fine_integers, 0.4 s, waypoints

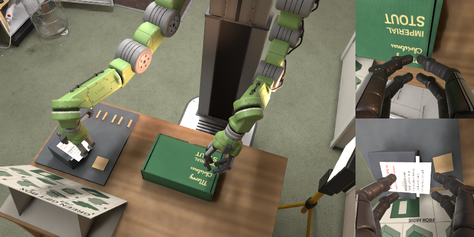R 638 -392 891, -5 -17 -98, 25 95 -17, 60, tips 18 -38 147, 18 38 147, -18 38 146, -18 -38 146. L 559 91 901, 37 -23 -90, 3 97 -24, 4, tips 19 10 147, 18 -10 147, -18 -10 147, -18 11 147. Base. Camera 1059 147 1910, -53 -19 -83, -34 94 -1
63772,-39239,89098,-4017,-30772,2679,6035,1828,-3816,14655,1842,3818,14676,-1842,3792,14615,-1842,-3770,14646,55900,9058,90101,-201,27384,-3401,437,1863,1002,14685,1843,-1035,14653,-1842,-1034,14658,-1842,1069,14651,0,0,0

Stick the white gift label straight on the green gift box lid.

63558,-39477,85948,-4012,-30825,2684,6006,1828,-3774,14641,1842,3831,14602,-1842,3822,14618,-1842,-3819,14648,55889,9069,90110,-203,27395,-3405,456,1862,994,14695,1842,-1043,14661,-1842,-995,14695,-1842,1049,14671,19,2,2
